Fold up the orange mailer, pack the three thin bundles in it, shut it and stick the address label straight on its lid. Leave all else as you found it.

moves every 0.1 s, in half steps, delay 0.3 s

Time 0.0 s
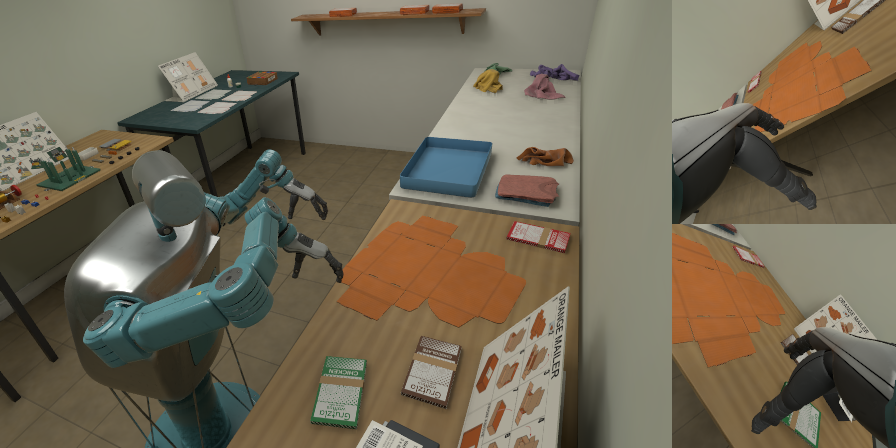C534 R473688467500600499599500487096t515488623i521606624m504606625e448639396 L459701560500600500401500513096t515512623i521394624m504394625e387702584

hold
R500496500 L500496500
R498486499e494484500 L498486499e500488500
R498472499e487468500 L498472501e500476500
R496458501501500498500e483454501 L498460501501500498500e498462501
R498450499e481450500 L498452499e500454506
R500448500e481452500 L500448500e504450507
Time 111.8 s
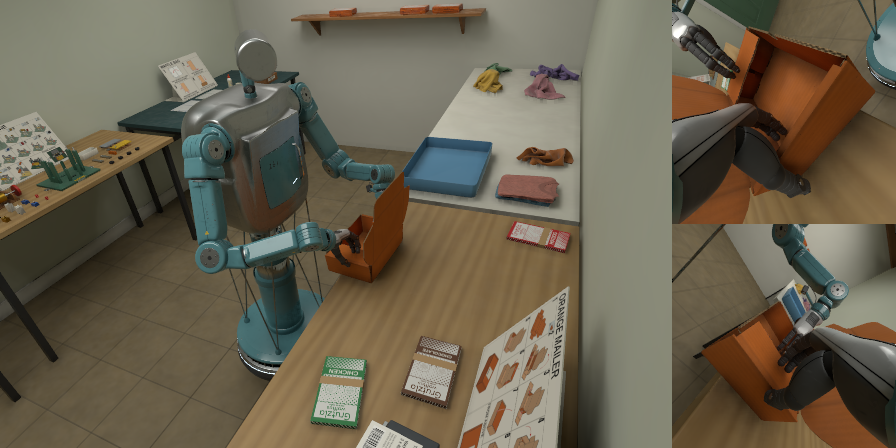C534 R495717520539592507542475587041t515518624i521573625m504574625e399688494 L529731563539592498547482586074t515498625i521410625m504408625e484693640

R507510511512496495500t501503500i501497500 L499520502
Ri501499500 Lt500499500i500499500m500499500
Rt501504500i500501500 Lt501500500
Lt501501500i500498500
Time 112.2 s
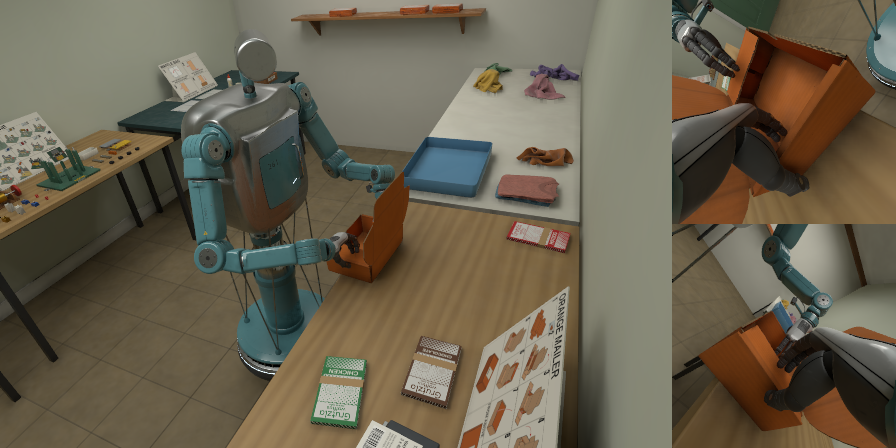C534 R495718521544586524535459584040t515517624i521569625m504574625e399689496 L529731563539592497547483586069t515495624i521411625m504411625e484693640

Ri500501500 Lt501501500m500499500
Ri500501500 Li501497500
Ri500501500 Lt501501500
Ri500502500
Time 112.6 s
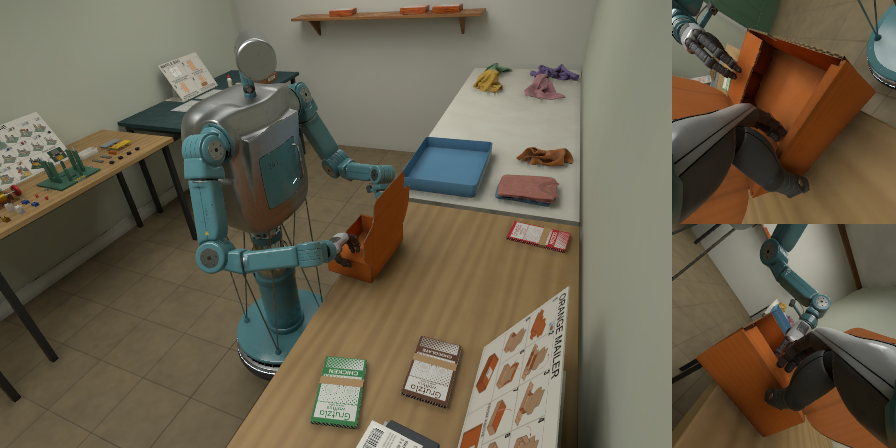C534 R495718522544586524534458584038t515520624i521571625m504574625e399689496 L529731563539592497548483586072t514497624i520411625m504410625e484693640

R504502501 Li501496500m500499500
Rt501502500i500502500
Lt501500501
hold
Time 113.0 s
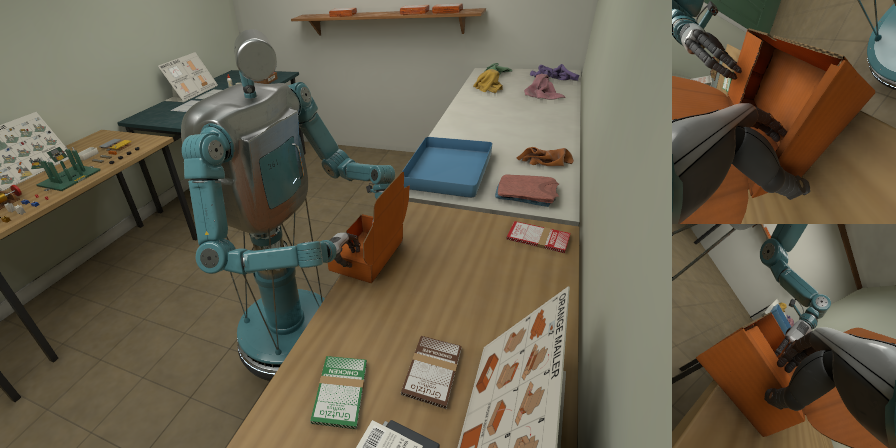C534 R495718522544586524534458584039t515520624i521573625m504574625e399689496 L529731563539592496548483586073t514499624i520412625m504410625e484693640

R504506501491502503500
R507510504479506508500
R509512505471510512500
R510512503471512512500
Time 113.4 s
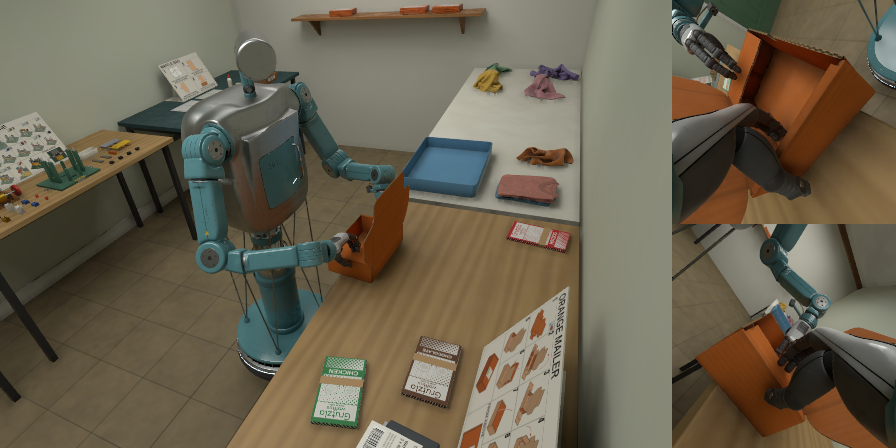C534 R496718522544586524535459584040t515520624i521574625m504574625e399689496 L529731563539592496548483586076t514501624i520411625m504409625e484693640

R508512502477508508500
R506512500484506505500i499499501 Lt501497500
R506514500486506506500
R506516500486506506500
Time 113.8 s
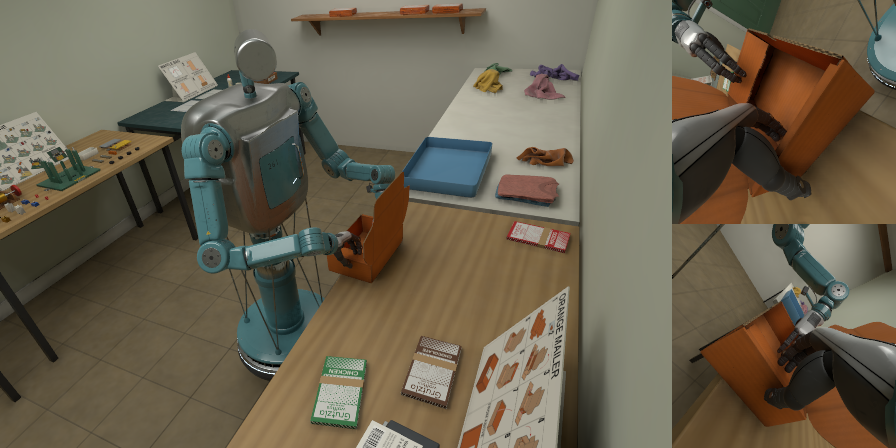C534 R497721522538592502543481588040t516520624i521575625m504574625e401689495 L529731563539592496548483586076t514501624i520411625m504409625e484693640

R506516500486504504500
R504516499491504503500i501498499
R504516499493502502500t499501499 Lt501500500
R502516499493502502500i501498499
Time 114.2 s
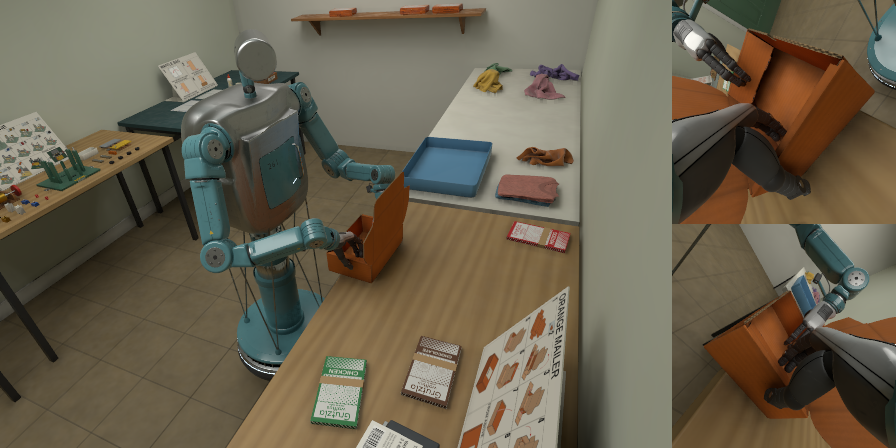C534 R497723522535593492547490588040t516520624i520575626m504574625e402689496 L529731563539592496548483586074t515499624i520411625m504409625e484693640

R503516497493502502500
R502516499493502502500t500501500
R503518497495502503500
R501518496i500499501
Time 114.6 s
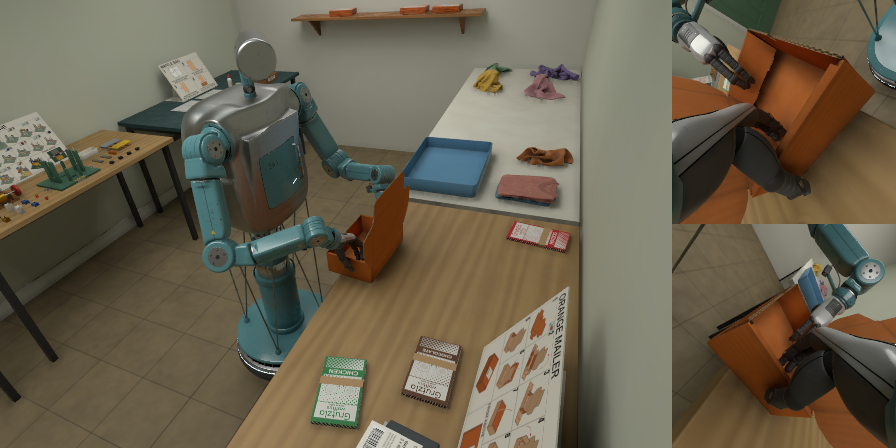C534 R498725522534593486549495587039t515520624i521574625m504574625e403690497 L529731563539592496548483586074t515500624i520411625m504409625e484693640

R501516496498500501500
R501516498
R502516499498500501500t500499500
hold
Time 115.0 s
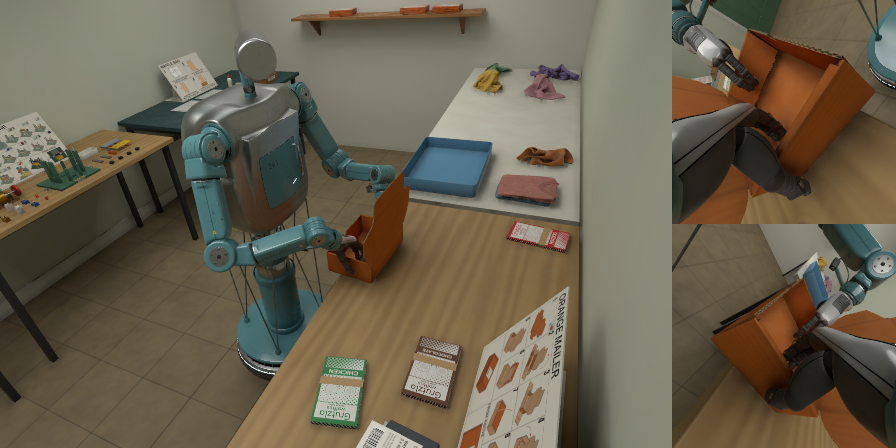C534 R498728521532593483550498587039t515520624i521574625m504574625e403690497 L529731563539592496548484586074t515500624i520411625m504409625e484693640

R501506496
hold
Ri500499499
R502502499i500497499
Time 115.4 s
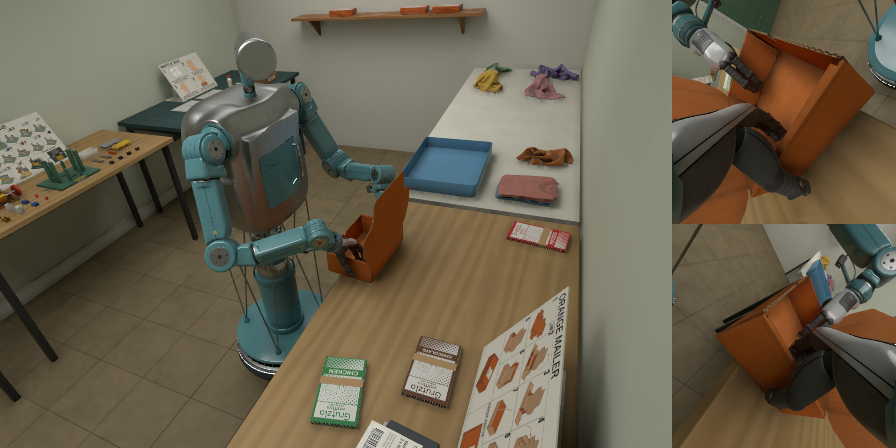C534 R498730521532593482550500587040t515520624i521574626m504574625e403690498 L529731563539592496548484586074t515500624i520411625m504409625e484693640

R503504497t500504500i500498499m500496500
R504506493i500499500
R507508490i500501500m500496500
R508510488t500503500m500499500
R508508488t500503500m500501500
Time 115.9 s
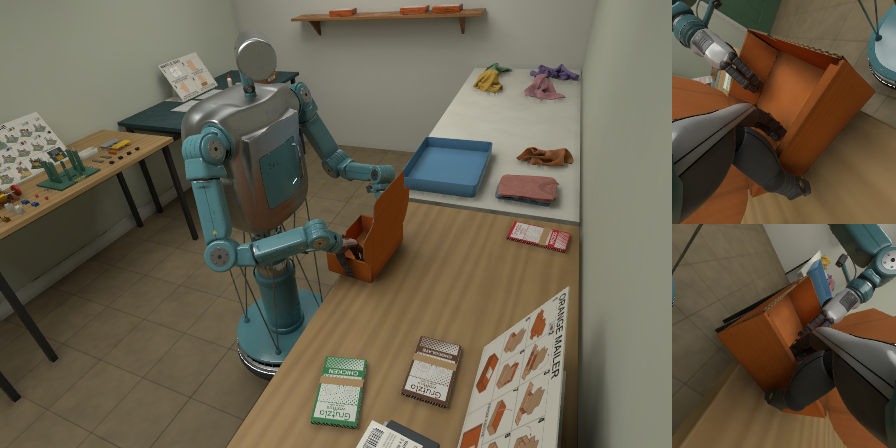C534 R498730521532593482550500587037t515521624i521574625m504572625e403690498 L529731563539592496548484586074t515500624i520411625m504409625e484693640

R506508487
R504506489501500498500t500503500
R501504490504500495500t500503500
R499502491506498494500i499500500m500500501
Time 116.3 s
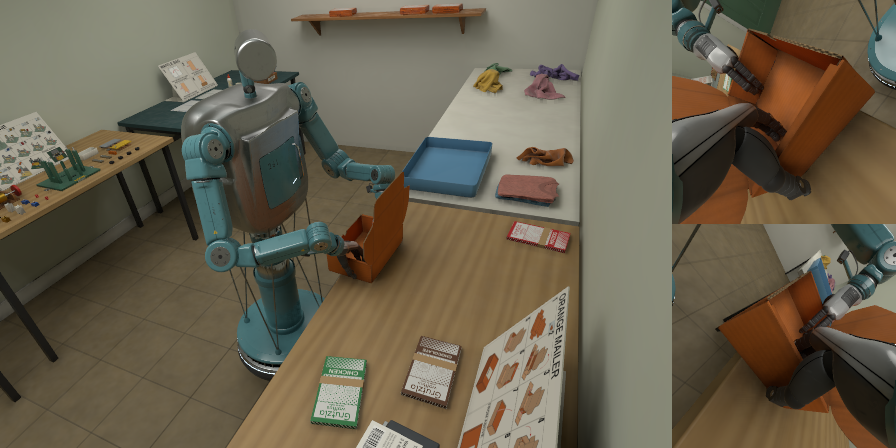C534 R499732519532593482550500587034t515525624i521575625m504573625e404690497 L529731563539592496548484586074t515500624i520411625m504409625e484693640

R497502491507496496500t500503500m500499500
R496500493507496496500m500499500
R498500493508496494500t500502500i501500500
R498500493508496494500t500502500i501500500
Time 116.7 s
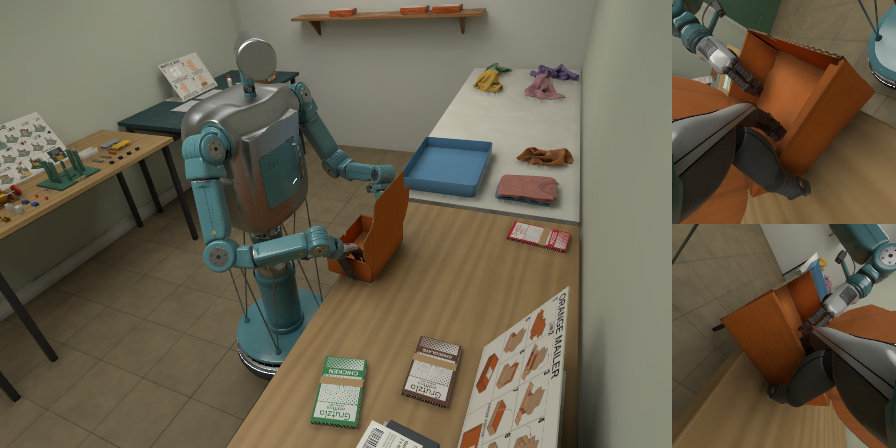C534 R499732517536592486548495588033t515528624i521576625m504574626e402689496 L529731563539592496548484586074t515500624i520411625m504409625e484693640

R497502491506498495500t500502500m500498499
R496502493504498493500
R496502493503496490500t500502500i500499500m500498499
R495500494501496490500i500499500m500498499
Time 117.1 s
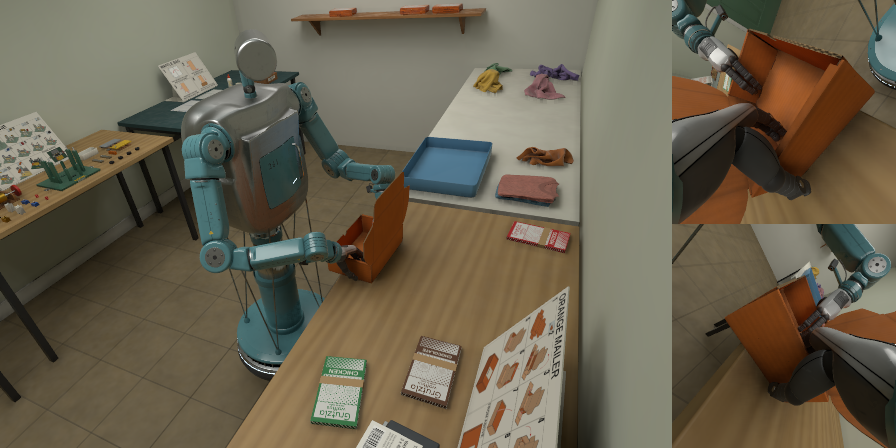C534 R499732517539592491546489588032t516530624i521578625m504576626e401689495 L529731563539592496548484586075t515500624i520411625m504409625e484693640

R495500494501498490500i500499500
R497500497502498492500t499501501i500499500
Ri500499500m500498500
Rt500502500m500499499
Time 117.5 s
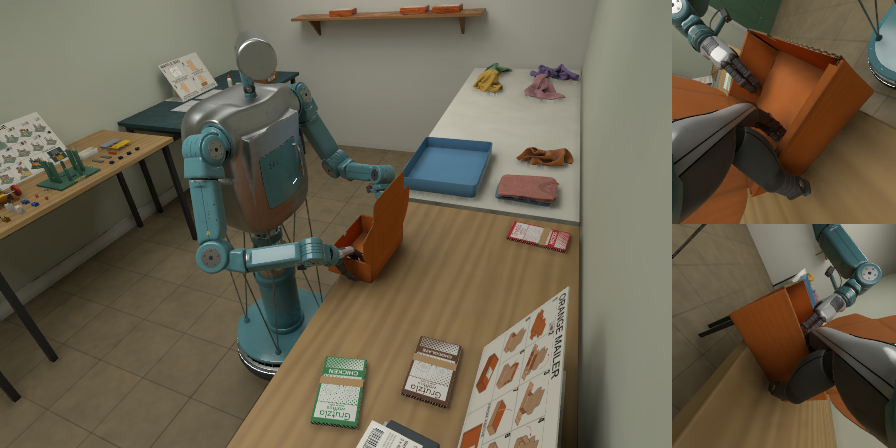C534 R498732516545589493543485589031t516532624i522579626m504577626e397689495 L529731563539592496548484586075t515500624i520410625m504409625e484693640

Rt500504500i500499500
Rt500505500
Rt500493500i500491500m500494500
R503502503496502507500t500485500m500493500
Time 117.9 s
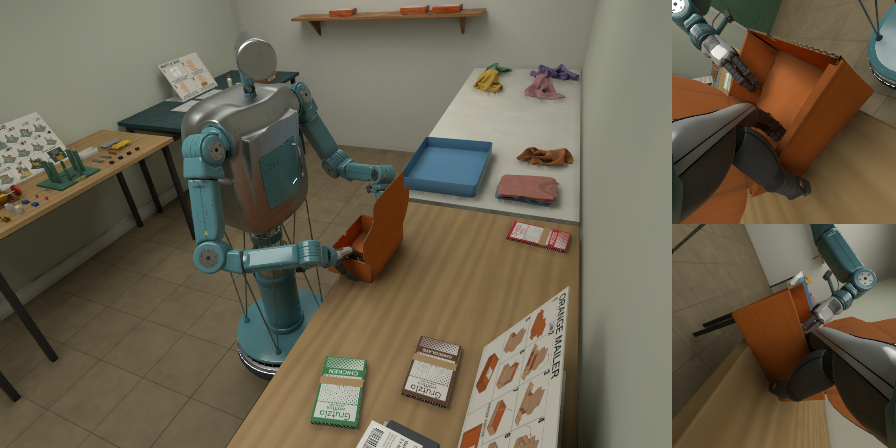C534 R498731516548588494542483589030t515534625i522580626m504578626e397689495 L529731563539592496548484586075t515500624i520410625m504409625e484693640

R506502508491506514500i499489499m500493500
R508504509488508517500i499490498m500494499
R508506507488508519500
R508506507488510519500m501497499
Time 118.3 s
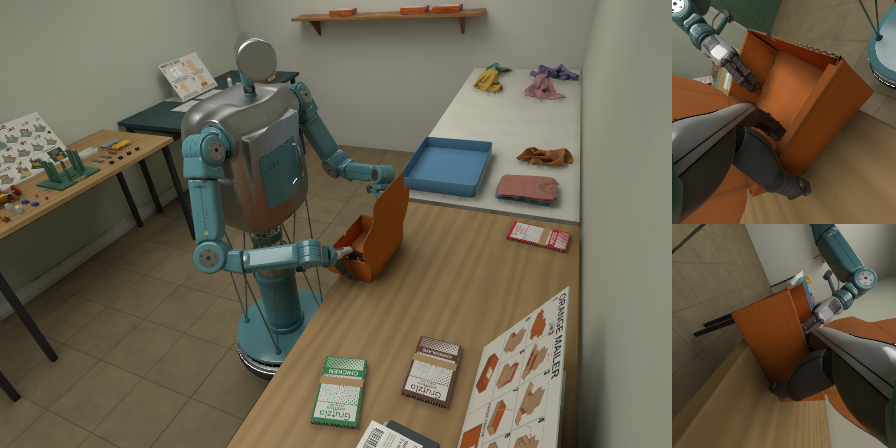C534 R498731517544590491544487589035t515524625i521575626m504574626e399689495 L529731563539592496548484586075t515500624i520410625m504409625e484693640

R508504507488510517500i500495500e530506518
R507504504490506512500m501499500
Ri500497500m500501500
Ri500499500m499503501
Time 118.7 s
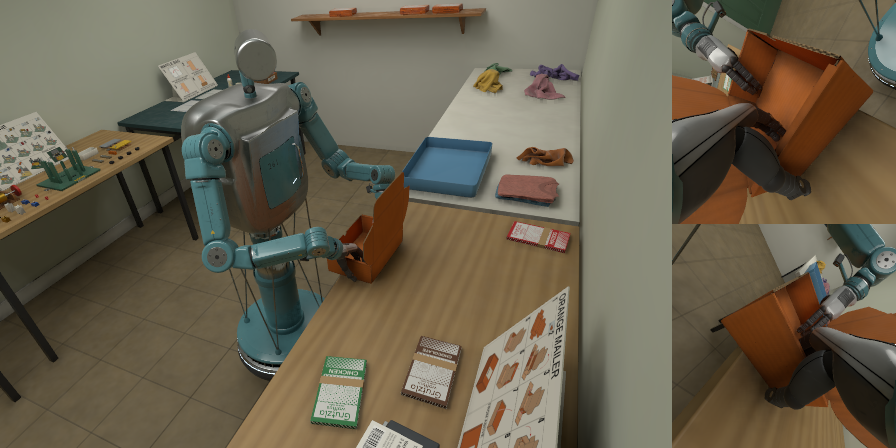C534 R499732518533593482550499587035t515521625i521571625m504570625e405690497 L529731563539592496548484586075t515500624i520410625m504409625e484693640

hold
Rt500504500m500498500
R501502498502498499500t500506500i501500500m500495500
R501502498503498497500t500506500
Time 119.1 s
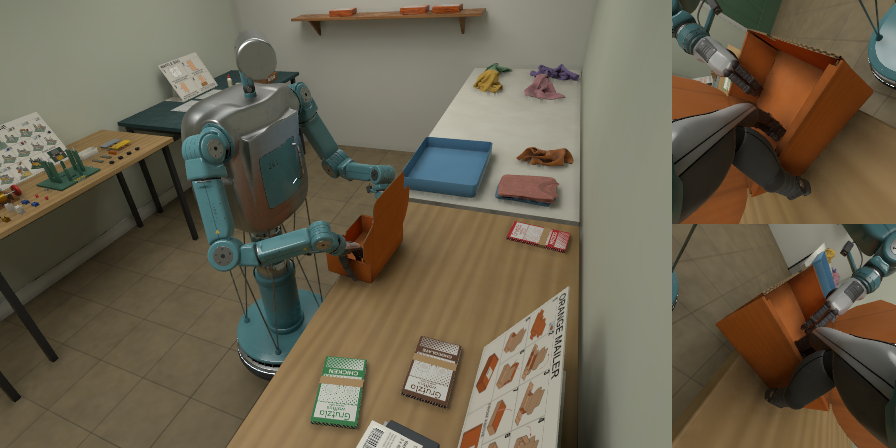C534 R500732518529593479551503586035t515521625i521570625m504572625e406690498 L529731563539592496548484586075t515500624i520410625m504409625e484693640

R499504498503498497500t500506500m500495500
R499504498503498497500t500505500i500501500m500500499
R499502496504498495500t500505499i499497500m500498499
R498502493506498495500t502517494i499488497m500493497
R498502493507496496500t503528489i499479494m501487496
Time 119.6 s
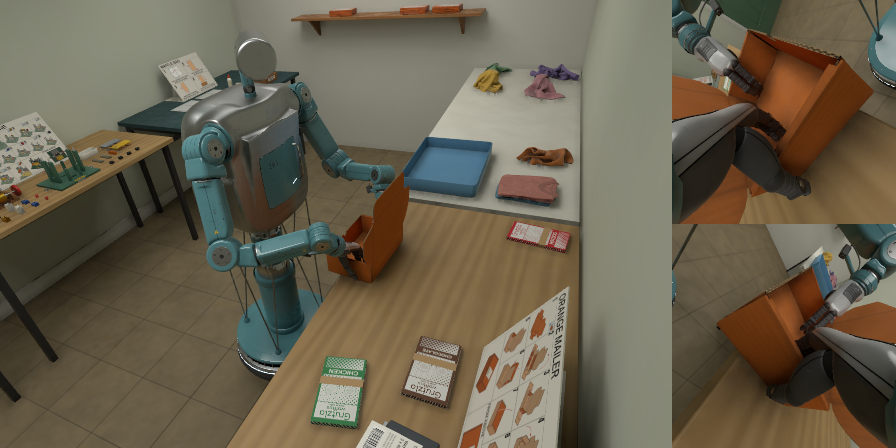C534 R500732518532593481550501587028t515527625i522570625m504568626e404690498 L529731563539592496548484586075t515500624i520410625m504409625e484693640

R498502493507496496500t504531487i499476492m501485495
R496500493506496494500
R496500493506496494500m500486495
R497498495508496494500t503526488i500481493
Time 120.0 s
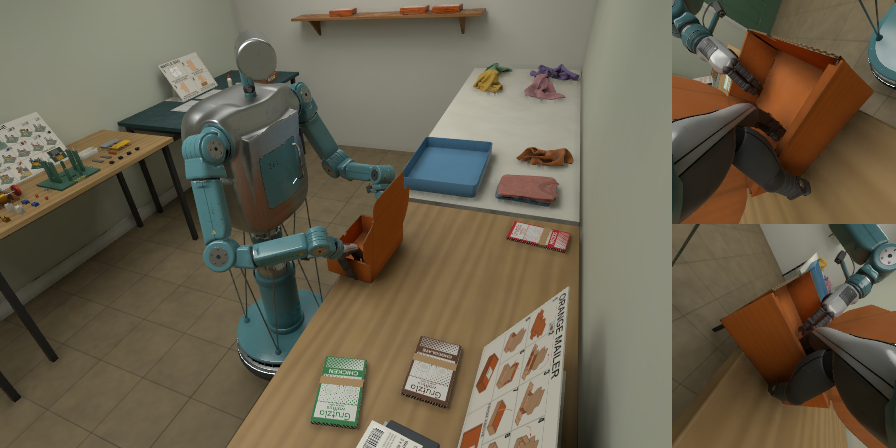C534 R499732517535593487548494588020t515532623i521568625m504567625e403689496 L529731563539592496548484586075t515500624i520410625m504409625e484693640

R501494498508496494500t502522490m500493498
R499494498505498491500t502523490i500486495
R499496498503498490500m500492497
R499496498502496488500t502523489i499483494m500490496
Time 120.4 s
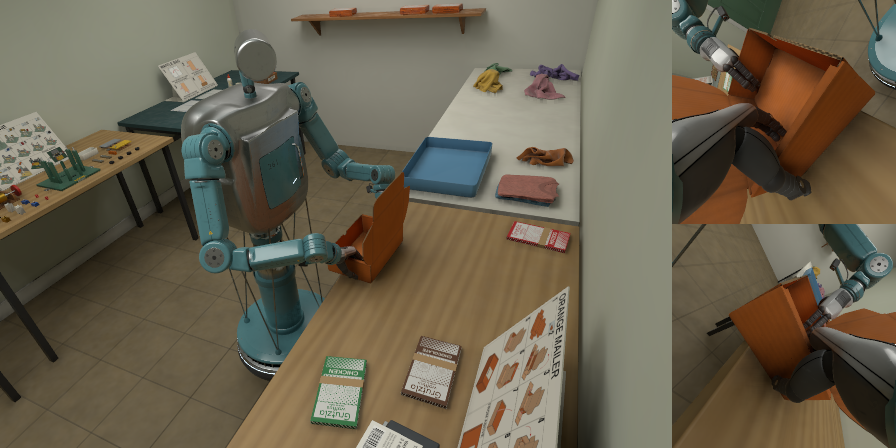C534 R498733516539592491545489588004t516540621i520559623m504559623e400689495 L529731563539592496548484586075t515500624i520411625m504409625e484693640

R499496498501496490500t502524489i499482493m500488495
R499496498500498492500
R499498498501500496500
hold
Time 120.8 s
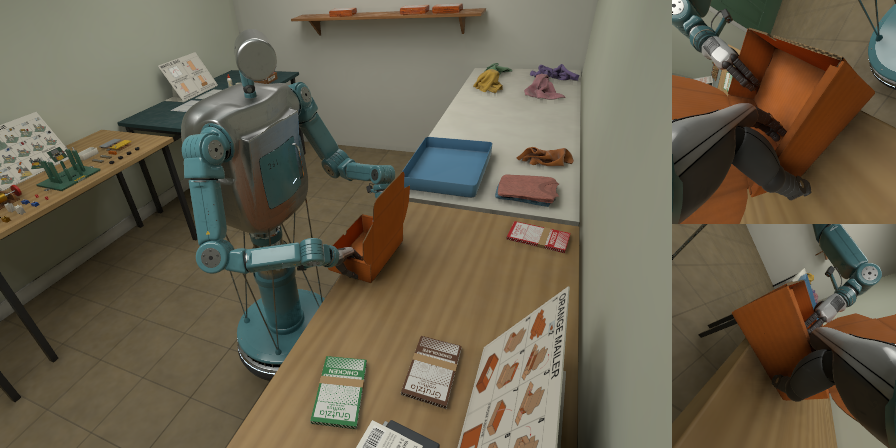C534 R498732516547588494542484589004t516541622i520559624m504560624e397689495 L529731563538592496548484586075t515500624i520411625m504409625e484693640

Ri500482492m501487494
Rt502522490i500484493m501488494
R500498500495500494500t500516493i500488495m501490495
R499498502490502486500t499511496i499491497m501492496
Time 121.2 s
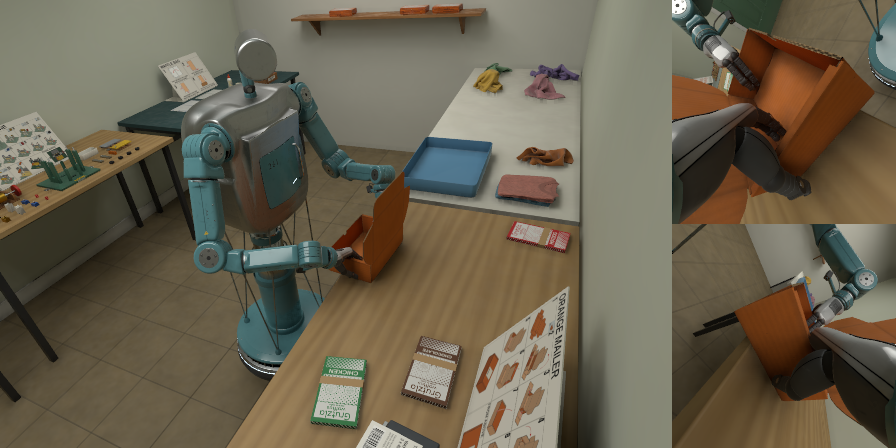C534 R498732516548588494542483589003t516541622i521559624m503559625e397689495 L529731563539592496548484586075t515500624i520411625m504409625e484693640

R498500501486502483500t499509497i499493498
R498500501486500483500t498507497i499494498m501493496
R498502501487500481500t498506498i499495498
R498506501489500482500t498506498m500494497
